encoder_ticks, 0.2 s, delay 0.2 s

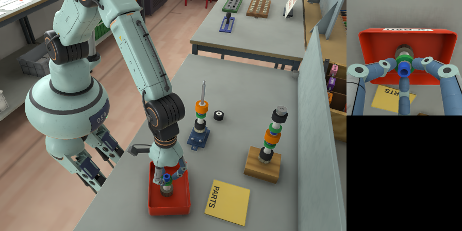R joints 29 34 97 6 42 -115, 444 -256 85, 1 0 -100, 14 99 0, 30, tips 0 -23 147, 20 11 147, -20 12 147. Torso joints 267. Base. Camera 621 -718 745, -25 72 -65, 94 33 1
2377,2434,3150,2118,2521,737,30,0,-23,147,20,11,147,-20,12,147,267,0,0,2048

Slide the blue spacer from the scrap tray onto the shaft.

2377,2434,3150,2118,2520,737,14,0,-14,147,12,7,147,-13,7,147,267,0,0,2048
